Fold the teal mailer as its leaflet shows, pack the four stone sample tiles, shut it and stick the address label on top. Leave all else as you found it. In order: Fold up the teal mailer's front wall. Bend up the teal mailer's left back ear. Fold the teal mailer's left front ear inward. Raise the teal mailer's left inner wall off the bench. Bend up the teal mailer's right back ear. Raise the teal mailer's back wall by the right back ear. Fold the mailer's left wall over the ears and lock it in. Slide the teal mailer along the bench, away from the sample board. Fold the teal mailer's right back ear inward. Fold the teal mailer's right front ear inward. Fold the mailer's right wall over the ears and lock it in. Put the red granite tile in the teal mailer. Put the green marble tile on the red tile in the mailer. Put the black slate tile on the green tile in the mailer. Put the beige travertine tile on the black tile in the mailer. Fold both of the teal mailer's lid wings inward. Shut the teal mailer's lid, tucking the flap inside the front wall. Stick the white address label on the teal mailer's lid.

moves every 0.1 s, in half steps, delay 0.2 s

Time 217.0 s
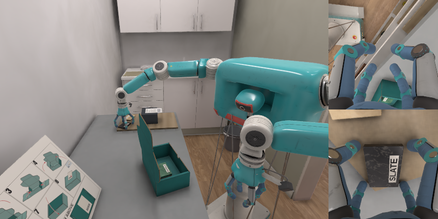C524 R433635511501600500538500407081t500453623i549500623m500547623r453500623e496548522 L555605343500600500489500401036t500525623i524500623m500475623r475500623e620542311

Rt500501500i493500500m500493500r506500500
Rt500508499i483500498m500483497r517500497
Rt500516496i473500494m500474493r528500493
Rt500518496i471500493m500472492r530500492
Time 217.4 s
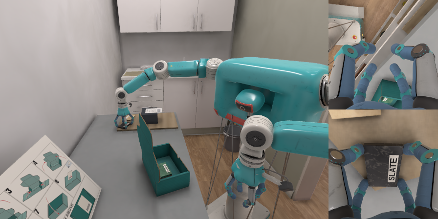C524 R433635510500600500538500407073t500456623i545500623m500543623r455500623e496548523 L555605343500600500489500401036t500525623i524500623m500475623r475500623e620542311

R502486501
R502458501
R500432500
R502420501e507446519 Le500502500
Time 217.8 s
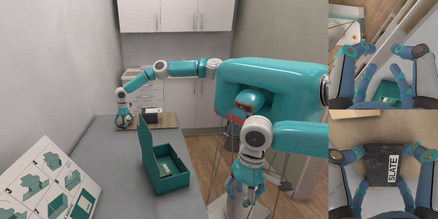C524 R433632510501600500538500407071t500458623i543500623m500542623r457500623e497545524 L555605343500600500489500401036t500525623i524500623m500475623r475500623e620542311

R502420501
R502422501
R502442501
R502470501
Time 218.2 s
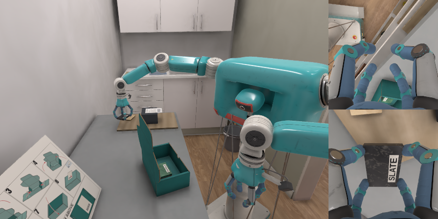C524 R433616510500600500538500407071t500458623i543500623m500542623r457500623e498534528 L555605343500600500489500401036t500525623i524500623m500475623r475500623e620542311

hold
hold
R533494464500492500500
R565492428500482500500e512462515
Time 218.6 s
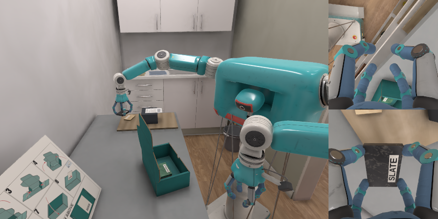C524 R433612510500600500538500407071t500458623i543500623m500542623r457500623e499533529 L555605343500600500489500401036t500525623i524500623m500475623r475500623e620542311

R575490413501478503500
R574492414500480500500
R572492416500480500500i473499493m499473493r528499493
R574492414500480500500
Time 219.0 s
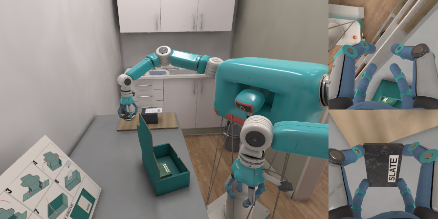C524 R448611493500600500550500414070t500458623i543500623m500542623r457500623e501526531 L555605343500600500489500401036t500525623i524500623m500475623r475500623e620542311

R576492414500480500500i473499493m499473493r528499493e496480478
R575492413500478500500i473499493m499473493r528499493
R574494414500478500500i473499493m499473493r528499493
R573494416498480499500i473498493m499473493r528498493
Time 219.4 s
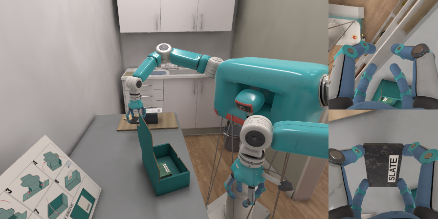C524 R463610474500600500563501423070t500458623i543500622m500541623r457500623e500522527 L555605343500600500489500401036t500525623i524500623m500475623r475500623e620542311

R569494414498480499500i473498493m499473493r528498493
R565494409500480500500i473498493m499473493r528498493e485490432
R560494406500482500500i473498493m499473493r528498493
R554494404500482500500i473498493m499473493r528498493
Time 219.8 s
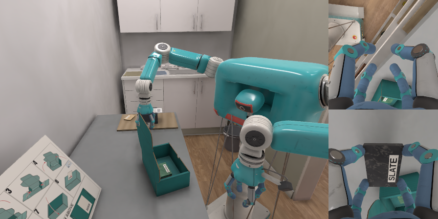C524 R478610455500600500575500433070t500458623i543500622m500541623r457500623e497521516 L555605343500600500489500401036t500525623i524500623m500475623r475500623e620542311

R548498402500482500500i473498493m499473493r528498493
R543498399500482500500i473498493m499473493r528498493
R541498395498484499500i473498493m499473493r528498493e501510405
R539498394498484499500i473498493m499473493r528498493e509508400
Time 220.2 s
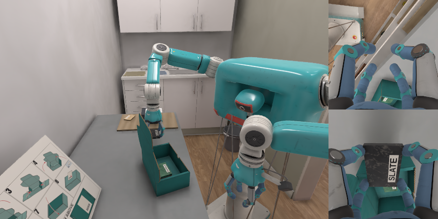C524 R489610434500600500583500444070t500458623i543500622m500541623r457500623e495522498 L555605343500600500489500401036t500525623i524500623m500475623r475500623e620542311

R537500397500484500500i473498493m499473493r528498493
R535506401500484500500i473498493m499473493r528498493
R526526421500488500500i473498493m499473493r528498493
R518550444499492502500i473498493m499473493r528498493
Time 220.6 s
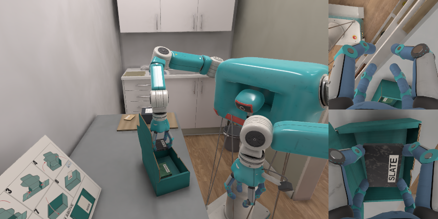C524 R496611411500600500589500454070t500458623i543500622m500541623r457500623e498526477 L555605343500600500489500401036t500525623i524500623m500475623r475500623e620542311

R508574474499496502500i473497493m499473493r528497493
R501584491i473497493m498473493r528497493e507556476
R500570500i473497493m498473493r528497493e506542484
R500544500i473497493m498473493r528497493e504530491
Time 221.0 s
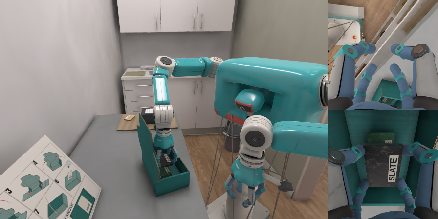C524 R498626403500600501591500458070t500458623i543500622m500541623r457500623e500537467 L555605343500600500489500401036t500525623i524500623m500475623r475500623e620542311

R502520501i473497493m498473493r528497493e501516498
Rt500512498i479498496m499479496r522498496e500506500
Rt500504499i493499499m500493499r508499499
Rt500499500i501500500m500501500r499500500
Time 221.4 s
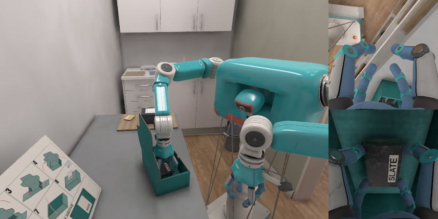C524 R498633403500600500591500458071t500458623i543500623m500542623r457500623e501542466 L555605343500600500489500401036t500525623i524500623m500475623r475500623e620542311

R501494503t500498500i502500500m500502500r498500500
Rt500497500i503500500m500503500r497500500
R500494500t500496500i503500500m500504500r496500500
R503494499t500493500i507500500m500508500r493500500
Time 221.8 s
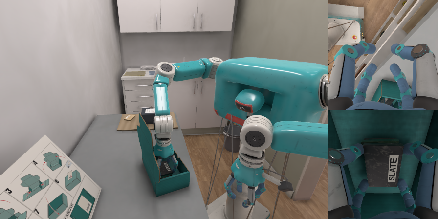C524 R498632403500600500591500458076t500455623i545500623m500544623r454500623e500541466 L555605343500600500489500401036t500525623i524500623m500475623r475500623e620542311

hold
R502496501t500497500i504500500m500504500r497500500
Ri501500500
Rr501500500
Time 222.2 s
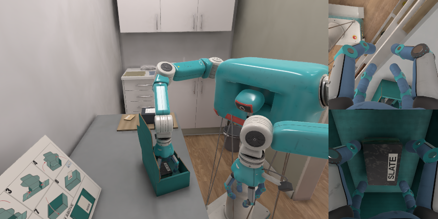C524 R498632403500600500591500458089t500449623i551500623m500551623r448500623e501541466 L555605343500600500489500401036t500525623i524500623m500475623r475500623e620542311

R502490501
R501450503
R501410506t500498500i501500500m500501500r499500500e495440518
R497404519500502500500e492432533
R491422539500504500500t500499500e489444546
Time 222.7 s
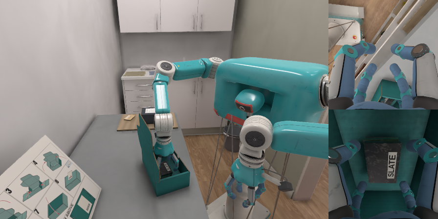C524 R498625403500600500591500458089t500449623i551500623m500551623r448500623e500534468 L555605343500600500489500401036t500525623i524500623m500475623r475500623e620542311

R480452570500508500500m500501500e482460570
R471476594500512500500e480472588
R468488606501514498500e483480594
R467492608501514498500e489484596
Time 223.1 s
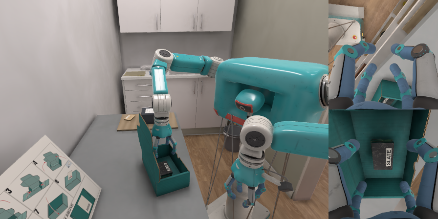C524 R495611414500600500589500454091t500447623i552500623m500552623r448500623e496525483 L555605343500600500489500401036t500525623i524500623m500475623r475500623e620542311

R466494605500514500500e496484596
R466496605500514500500e503486593
R465494604500514500500
R463496603500514500500
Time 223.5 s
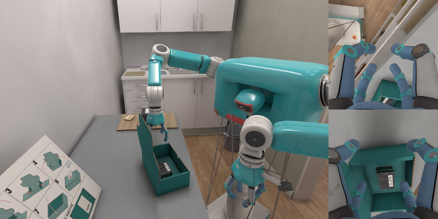C524 R487610437500600500583500444091t500448623i552500623m500552623r448500623e495521503 L555605343500600500489500401036t500525623i524500623m500475623r475500623e620542311

R461496599500514500500
R459498595500514500500
R458500592502514501500e520498564
R456500591502512501500e521496555
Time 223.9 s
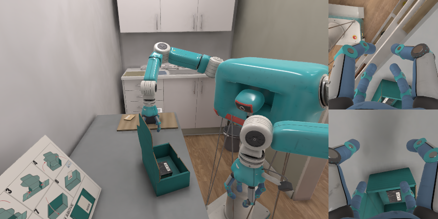C524 R479610459500600499577499436091t500448623i552500623m500552623r448500623e499521522 L555605343500600500489500401036t500525623i524500623m500475623r475500623e620542311

R455500590500512500500
R456502591500514500500
R455500590500514500500
R455500590500512500500
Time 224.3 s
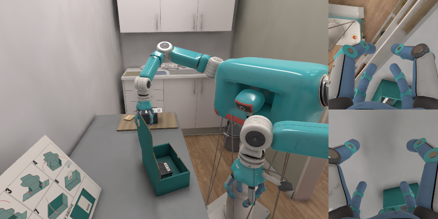C524 R469611479500600500570500429091t500448623i552500623m500552623r448500623e504521534 L555605343500600500489500401036t500525623i524500623m500475623r475500623e620542311

R456500591500512500500
R456502591500514500500
R456502591500514500500e509502516
R455500590500512500500e507504512
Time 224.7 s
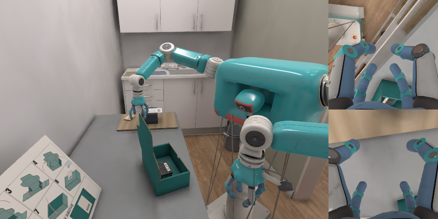C524 R459611498500600500563499422091t500448623i552500623m500552623r448500623e508523542 L555605343500600500489500401036t500525623i524500623m500475623r475500623e620542311

R455498590502512501500e503510509
R456502591502514501500e503512507
R457502589500514500500
R456502588500512500500
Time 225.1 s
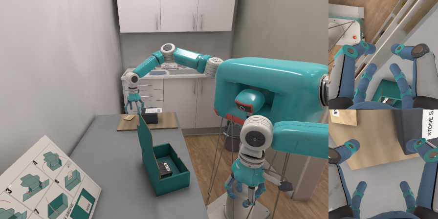C524 R449612518500600500555500416091t500448623i552500623m500552623r448500623e508525544 L555605343500600500489500401036t500525623i524500623m500475623r475500623e620542311

R455502590500512500500
R459500583500512500500
R475498553
R492498519501502503500
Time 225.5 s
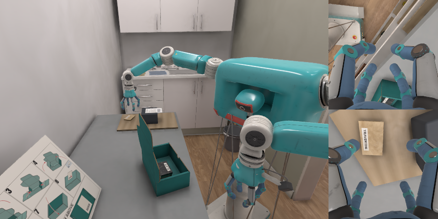C524 R440613537501600500546499411091t500448623i552500623m500552623r448500623e506532542 L555605343500600500489500401036t500525623i524500623m500475623r475500623e620542311

hold
hold
R498542492
R497586483500502500500
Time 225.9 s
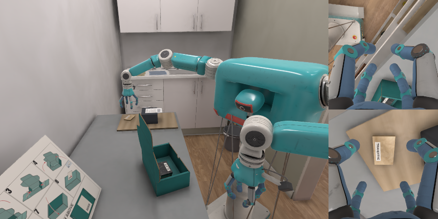C524 R438613542500600500545500411091t500448623i552500623m500552623r448500623e505533542 L555605343500600500489500401036t500525623i524500623m500475623r475500623e620542311

R498592484e479552470
R498570492
R501548496
R503536499
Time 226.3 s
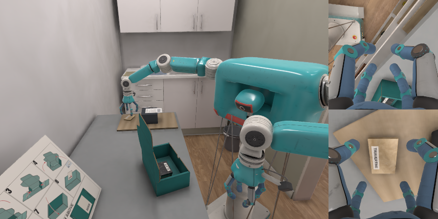C524 R437629539500600500544500410091t500448623i552500623m500552623r448500623e501543536 L555605343500600500489500401036t500525623i524500623m500475623r475500623e620542311

R502518501
R500504500
Rt500509500i490500501m500492500r509500500
Rt500512500i486500501m500488500r512500500
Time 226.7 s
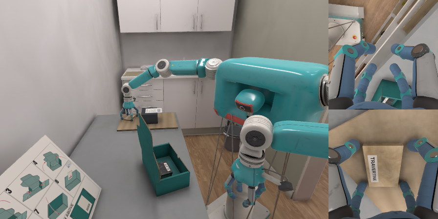C524 R437635539500600500544500410091t500448623i553500622m500552623r448500623e501547534 L555605343500600500489500401036t500525623i524500623m500475623r475500623e620542311

Rt500511500m500488500r512500500
Rt500499500m500488500r512500500
Rt500492500i488500500m500501500r499500500
Rt500504500i494500500m500494500r506500500
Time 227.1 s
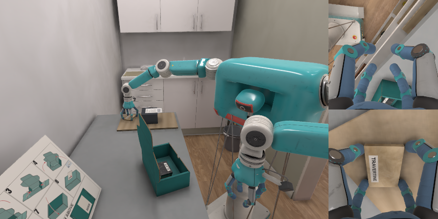C524 R437635539501600500544500410074t500458623i549500623m500545623r456500623e501547534 L555605343500600500489500401036t500525623i524500623m500475623r475500623e620542311

Rt500515498i484500498m500483497r517500497
Rt500523496i474500495m500472493r528500493
Rt500519496i471500494m500470492r530500492
hold
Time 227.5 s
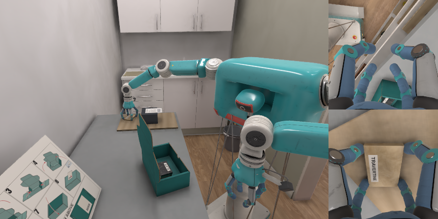C524 R437635539500600500544500410072t500459623i546500623m500544623r457500623e501547534 L555605343500600500489500401036t500525623i524500623m500475623r475500623e620542311

R500488500i473500495
R500460500m500472493
R501432503i473501494r528501492
R503418502
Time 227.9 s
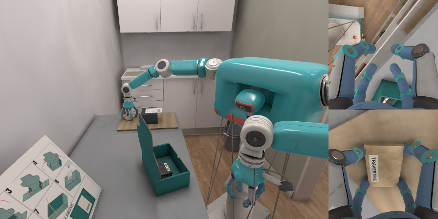C524 R437634539501600500544500410070t500459623i544500623m500543623r458500623e501544536 L555605343500600500489500401036t500525623i524500623m500475623r475500623e620542311

R503420502
R502424501e513454513
R502442501e507464504
R503468499i473501494r528501493e502482501
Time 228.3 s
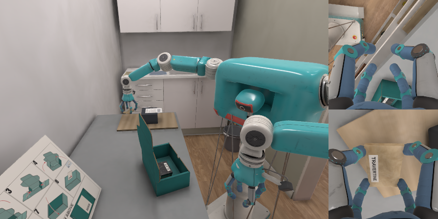C524 R437618539500600500544500410070t500459623i544500623m500543623r458500623e504534540 L555605343500600500489500401036t500525623i524500623m500475623r475500623e620542311

R502490501i473502494r528501493e499500502
Ri473502494r528502493
Ri473502494r528502492
Ri473502494r528502492
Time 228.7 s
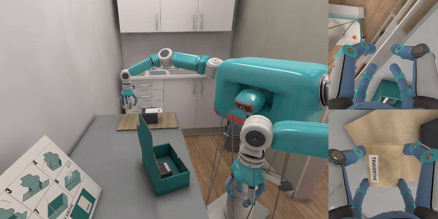C524 R437612539500600500544500410070t500459623i544500623m500543623r458500623e505532540 L555605343500600500489500401036t500525623i524500623m500475623r475500623e620542311

R513496477500496500500i473502494r528502492
R534494438500490500500i473502494r528502492
R549492408500486500500i473502494r528502492
R555492399500484500500i473503494r528502492e513466506
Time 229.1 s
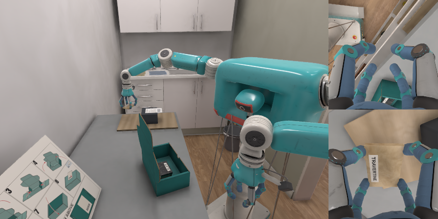C524 R439612535500600500546500411070t500459623i544500623m500543623r458500623e506529542 L555605343500600500489500401036t500525623i524500623m500475623r475500623e620542311

R554494401500484500500i473503494r528503492
R554494401500484500500i473503494r528503492
R555492402500484500500i473503494r528503492
R554492401500484500500i473503494r528503492
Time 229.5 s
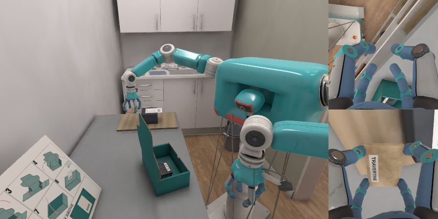C524 R450611514500600500556500417070t500459623i544500623m500543623r458500623e508524542 L555605343500600500489500401036t500525623i524500623m500475623r475500623e620542311

R554494401500484500500i473503494r528503492
R554494401498484499500i473503494r528503492e483488465
R554492401498484499500i473504494r528503492
R554492401500484500500i473504494r528504492
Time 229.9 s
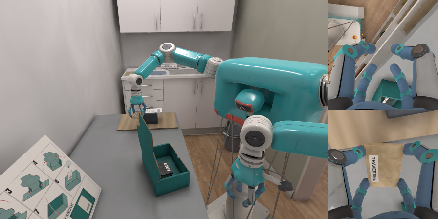C524 R461611492500600500566500425070t500459623i544500623m500543623r458500623e505522537 L555605343500600500489500401036t500525623i524500623m500475623r475500623e620542311

R555494399500484500500i473504494r528504492
R554494401500484500500i473504494r528504492e475494436
R552494400500484500500i473504494r528504492e477494430
R549494401498484499500i473504494r528504492e479498423
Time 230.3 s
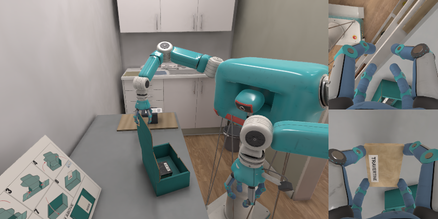C524 R473610470500600500574500433070t500459623i544500623m500543623r458500623e500520525 L555605343500600500489500401036t500525623i524500623m500475623r475500623e620542311

R546496398498484499500i473504494r528504492e482500418
R544496397500486500500i473504494r528504492
R543496396500488500500i473505494r528504492
R541496395499488502500i473505494r528505492
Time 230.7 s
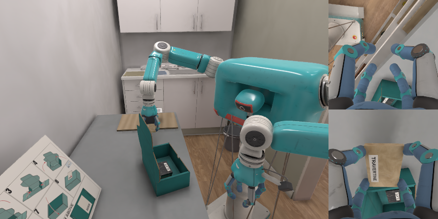C524 R483610448500600500582500442070t500459623i544500623m500543623r458500623e496520507 L555605343500600500489500401036t500525623i524500623m500475623r475500623e620542311

R540500397500486500500i473505494r528505492e502508403
R538500396500486500500i473505494r528505492
R536500395498488499500i473505494r528505492
R535504401498490499500i473505494r528505492
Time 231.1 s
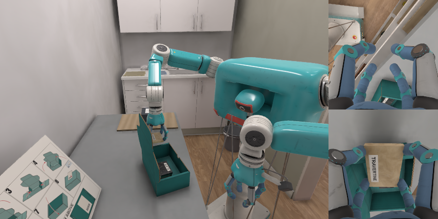C524 R491610425500600501587500451070t500459623i544500623m500543623r458500623e496523486 L555605343500600500489500401036t500525623i524500623m500475623r475500623e620542311

R527522420499492502500i473505494r528505492
R517552446499494502500i473505494r528505492e516542436
R509570472i473505494r528505492e510546459
R501570491i473505494r528505492
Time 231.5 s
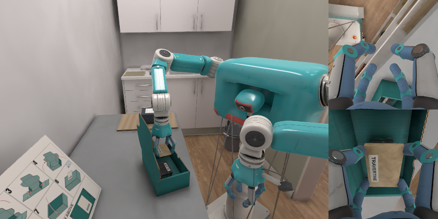C524 R498614405500600500590500457070t500459623i544500623m500543623r458500623e500530469 L555605343500600500489500401036t500525623i524500623m500475623r475500623e620542311

R500554500t500517496i473505494r528505492
R501534503i473505494r528505492
R502516501i473505493r528505492
R502506501i473505493r528505492
